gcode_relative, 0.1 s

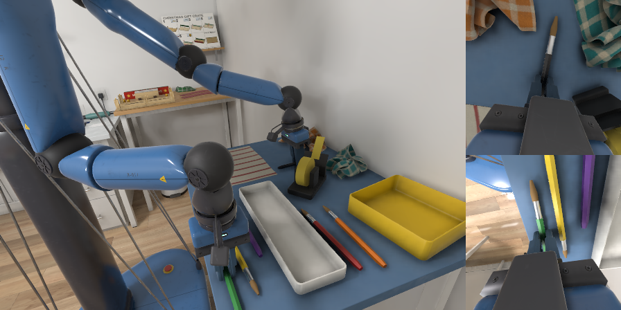R 301 -370 13, 0 1 -100, 100 5 0, 12. L 637 -28 15, 17 2 -99, 9 -100 0, 12. Base. Camera 275 -688 397, 18 89 -42, 97 -24 -10

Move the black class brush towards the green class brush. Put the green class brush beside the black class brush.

T1 G91 G1 X0.0 Y0.0 Z9.0 A0.0 B0.0 C0.0 S7.1
T2 G91 G1 X-2.3 Y2.2 Z10.0 A0.0 B0.0 C0.0 S7.1
